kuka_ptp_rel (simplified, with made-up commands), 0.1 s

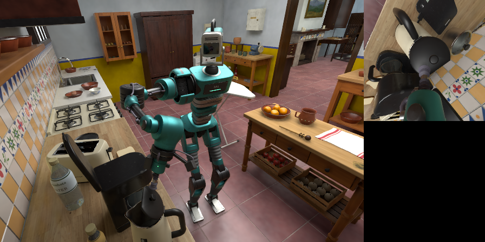R joints 130 60 -109 69 -107 83 -51, 520 -456 234, 21 -42 -88, 82 -41 40, 40. Torso joints 442. Camera 906 -494 663, -82 30 -49, 37 93 -5

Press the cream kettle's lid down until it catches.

PTP_REL {A1 -1.09, A2 1.18, A3 -0.12, A4 -0.52, A5 -0.25, A6 -1.71, A7 -1.02}
